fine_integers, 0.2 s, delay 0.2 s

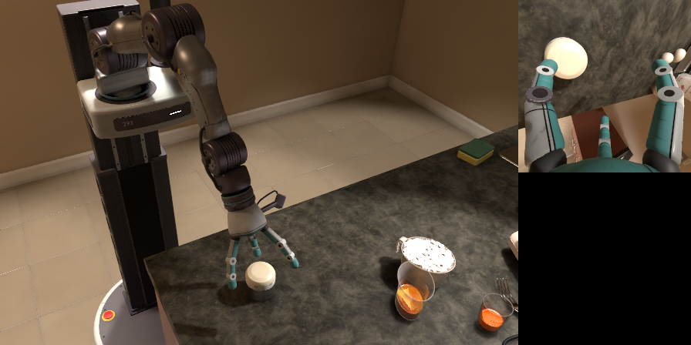R 576 95 1029, 47 8 -88, 85 -32 42, 119, tips 0 -69 123, 59 34 123, -59 34 123. Camera 1091 -188 1696, -70 38 -60, 47 88 1
57620,9535,102908,23060,16811,6496,11930,0,-6858,12321,5922,3419,12327,-5921,3419,12328

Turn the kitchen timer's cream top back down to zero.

57477,9562,101864,23069,16823,6510,11930,0,-6853,12323,5919,3417,12329,-5919,3417,12329
